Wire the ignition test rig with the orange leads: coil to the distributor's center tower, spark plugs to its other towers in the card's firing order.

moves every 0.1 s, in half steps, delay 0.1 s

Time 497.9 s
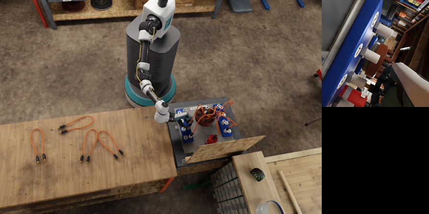C562 R594857401576524439563501578001t518537605i518561608m507545562r490543556l478542551e511840483

R499508502
R497516500
R497518500
R497518500502500501500
R497514500
hold
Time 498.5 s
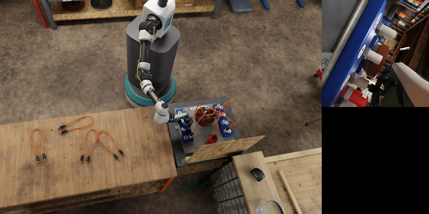C562 R594858401576524439563500578001t517537605i518561607m507545562r490543556l478542551e512840483

hold
hold
R497520498
R495526496500500503500t505525483
R494530498502500504500t506526480i508468476
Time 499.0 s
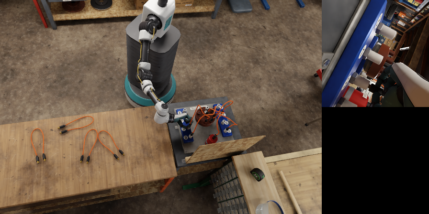C562 R594858401576524439562500578001t516538604i518562607m507545562r490543556l478542551e514840483

R494534498
R495532496
hold
hold
R495534496
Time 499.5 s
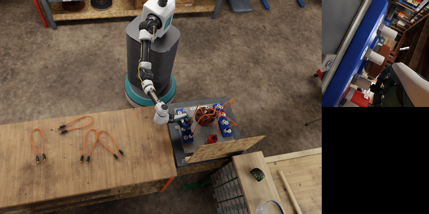C562 R594859401576524440562499578001t514539604i518563607m507545562r490543556l478542551e515839483

R495538496
R495538496
R495534496500502503500
hold
hold
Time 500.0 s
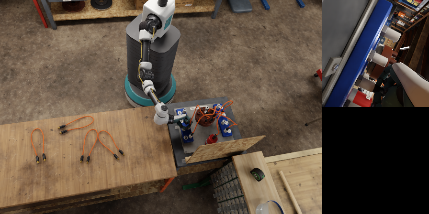C562 R594862400576525440563499578000t514539604i518564607m507545562r490543556l478542551e515840483

R497518498500500503500
R499506502500500500500
R500492503498500499500
R501482506497500498500
R501480506
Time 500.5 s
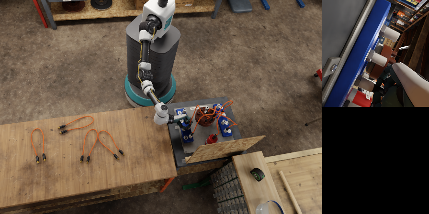C562 R594861401576525440563498578001t515539604i518563607m507545562r490543556l478542551e514840483

hold
hold
hold
R499490504t502514491i503481491
R499496504t499500500i500499500
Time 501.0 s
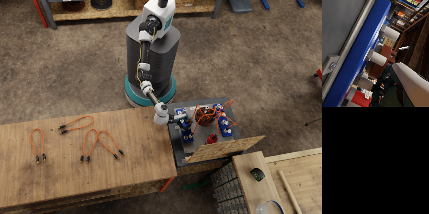C562 R594860400576524440562499578001t518538604i518563607m507545562r490543556l478542551e512841484

Rt499498500i499502500
R501498506t499497500i498504499
R495496511t499491500i498507499m500499503r500499502l500499501
R485492517t500488502i499507500m500499506r500500504l501497503
R472486524i500502501r500499504l500499504
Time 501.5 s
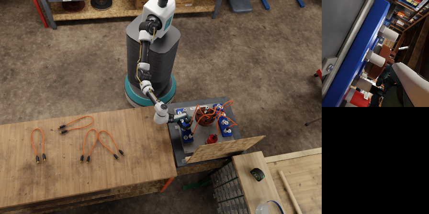C562 R593860402576523440562498578011t516531605i517569607m507545564r490543557l478541551e511841484

R465482531t501497501m500500506r500498506l500499503
R462478532m500500506r500498505l501499506
R466478530m500499505r500500503
R480484520r500500502
Rr500500502
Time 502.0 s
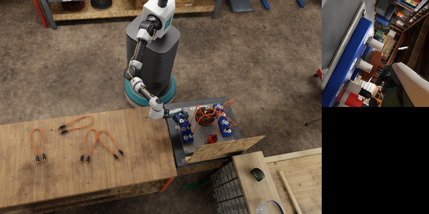C562 R585856408576524439563498578016t517525606i517569608m507544573r490541564l479539559e494838486

hold
hold
hold
R499496504
R498496506502500501500t499494500i499506499
R492496511512502507500t498486507i498516510
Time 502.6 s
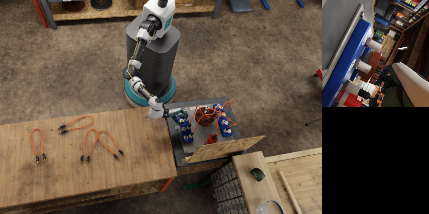C562 R585856408576524440562498578016t517525606i517569608m507543574r490541566l479539559e493837486

R484494515525504513500t498483514i498518516
R474494518536508519500t499485515
R470494520544512525500i500505505
R469494519547516527500i500501501
R470494518547518527500t500499501
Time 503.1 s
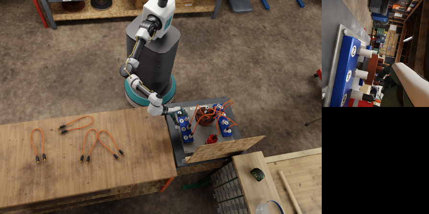C562 R578856412564555447570486570046t516505623i515589624m507543574r490541566l479539559e487831485

R471496513546522526500
R472496512544526525500
R473496510541530525500
R474498508540532524500
R475498507538534523500
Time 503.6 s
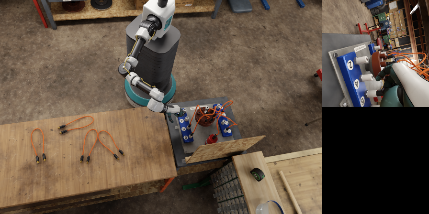C562 R571858415540582460586481547047t515504623i515589624m507543574r490541566l479539559e485827485

R475498507538536523500
R475498504535540523500
R476500502532542521500
R474500501530544520500
R474500498529546518500
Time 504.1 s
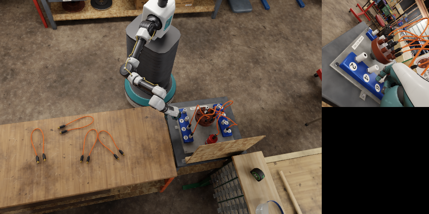C562 R563859416512597480599490510047t515504623i515589624m507543574r490541566l479539559e488829484

R475500497525548516500
R475502497523550517500
R474500496519552514500
R475500494518552513500
R475502494516552512500
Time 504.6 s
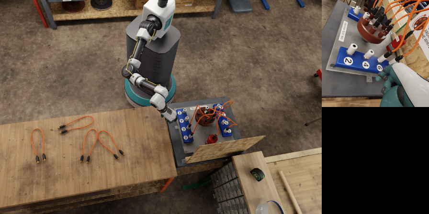C562 R556860414494600500594506466047t515504623i515589624m507543574r490541566l479539559e491831484

R476502492513552509500
R474500491511556508500
R473500490508556506500
R474502488505556506500
R474502488504554505500
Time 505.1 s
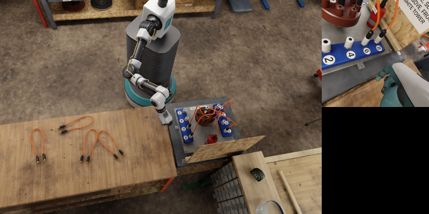C562 R549862411491598516562518424047t515504623i515589624m507543574r490541566l479539559e493834484

R477502488502556501500
R473500486499556502500
R473500486496556499500
R473500486494556498500
R473500486491556496500
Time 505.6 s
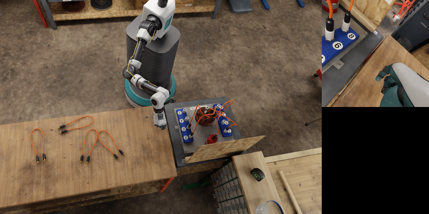C562 R543863407500598517518517403047t515504623i515589624m507543574r490541566l479539559e492835485

R475500487489556495500
R473500486488554493500
R475502484486554492500
R476502482484552491500
R479502482483550490500
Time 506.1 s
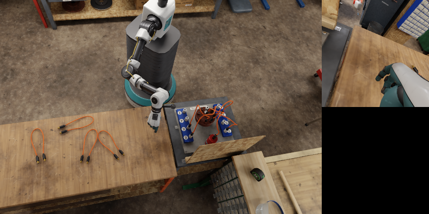C562 R537864402511599505475508404047t515504623i515589624m507543574r490541566l479539559e490836486

R482500484484544491500
R485500487486534492500
R492498494491520496500
R497496500
hold
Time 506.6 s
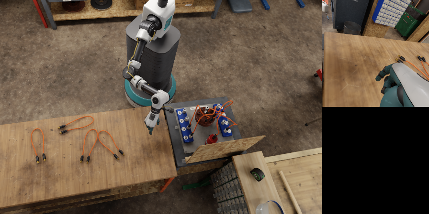C562 R534865398516598490448500415047t515504623i515589624m507543574r490541566l479539559e492840488

hold
hold
B500499499
B500496497
B499491494
R497498500 B499485490
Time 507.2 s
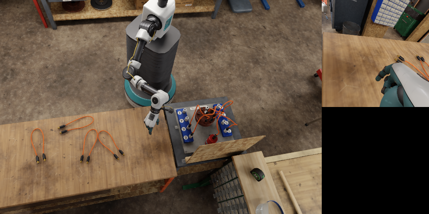C562 R531864397516598490447500415047t515504623i515589624m507543574r490541566l479539559e490841487

B499480487
B498476484
B498472481
B498468478
B497465475
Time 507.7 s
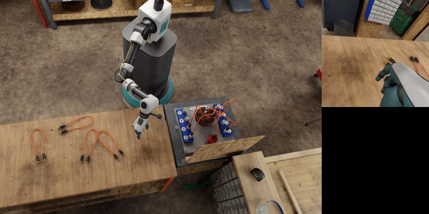C562 R509865386516598489442500419047t515504623i515589624m507543574r490541566l479539559e474841479

B496462473
B496458472
B496455470
B496453468
B496451466
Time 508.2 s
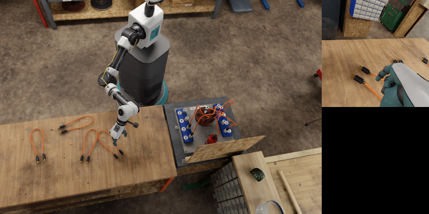C562 R476865374514598487434500425047t515504623i515589624m507543574r490541566l479539559e453840471

B496450466
B495450465
B495450465
B495449465
B496449465
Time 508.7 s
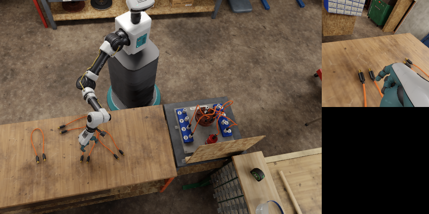C562 R424865363512598485424500435047t515504623i515589624m507543574r490541566l479539559e412840461

B496451466
B496453467
B496455469
B496457471
B496460473
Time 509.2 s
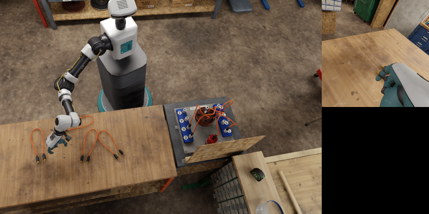C562 R380865359511598484417500445047t515504623i515589624m507543574r490541566l479539559e380840458

B497464475
B498468478
B498472481
B498476483
B498480486
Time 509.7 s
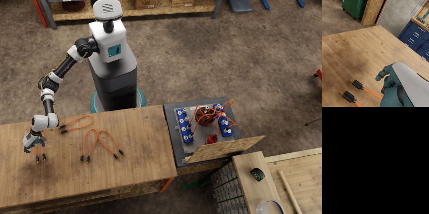C562 R351865359509598483413500451047t515504623i515589624m507543574r490541566l479539559e358841458

B499484489
B499489493
B500495496
hold
hold
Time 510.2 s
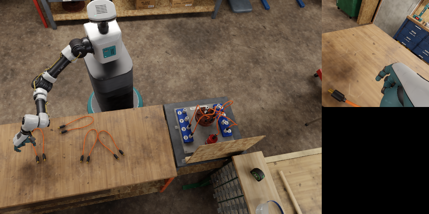C562 R341865360509598483411500454047t515504623i515589624m507543574r490541566l479539559e352841458

hold
hold
hold
hold
hold
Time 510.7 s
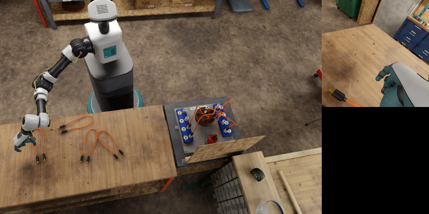C562 R342865360509598483411500454047t515504623i515589624m507543574r490541566l479539559e352841458

hold
R505496494500502500500
R510496480500506500500
R521496461500508500500
R528496451499510502500
R529496454499510502500
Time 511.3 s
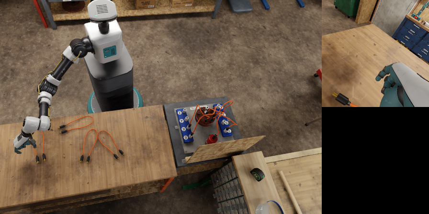C562 R343865355509598483410500457047t515504623i515589624m507543574r490541566l479539559e362845451

R522496467499508502500
R512494484
hold
hold
R499496504500500500500
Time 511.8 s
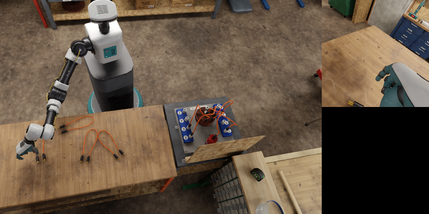C562 R348865347507598482408500461047t515504623i515589624m507543574r490541566l479539559e376845442

hold
R503504502
R506520499
R506534495
R505542494
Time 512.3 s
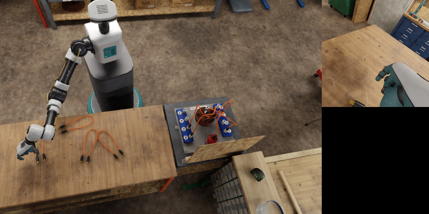C562 R348868347507598482408500461047t515504623i515589624m507543574r490541566l479539559e377846442

R505542496
R503536500
R506524505
R513514509
R523504512
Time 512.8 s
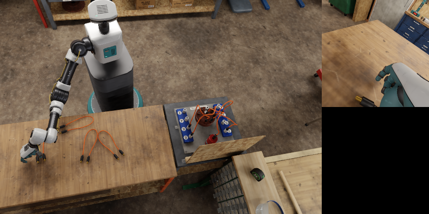C562 R350878346507598482408500461047t515504623i515589624m507543574r490541566l479539559e379849443

R533498516
R533496516
R525496513
R510494507
R493496500
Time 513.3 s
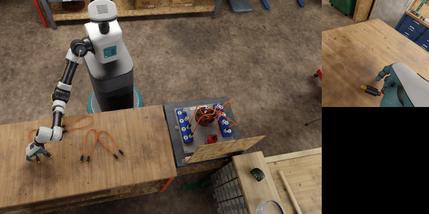C562 R356878348507598482408500462047t515504623i515589624m507543574r490541566l479539559e380853446

R485496497
hold
hold
hold
R500498503500498500500t500501498i500497495
R502502501500496500500t500505493i500495493
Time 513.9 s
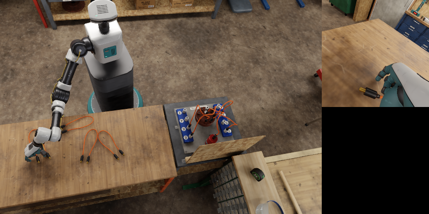C562 R354878348507598482408500461046t516505623i515588623m507543574r490541566l479539559e379852445

R502504501500494500500i500496493
R502506504500494500500t500505492i500496493
R502506504500494500500t500505491i500496492
R500506503500494500500t500505492i500496493
R502504501500494500500t500505494i501496495
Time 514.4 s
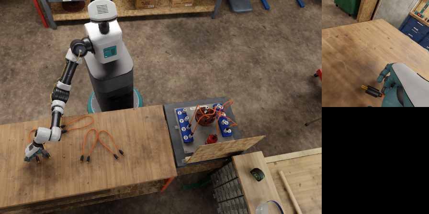C562 R354881347508598483410500457034t516513611i515580611m507543574r490541566l479539559e378852446

R500504503t500504497i501495498
R502502504500498500500t501505498
Rt501505499i501495500
R503502502t501505500i501495500
Rt500504500i500495500
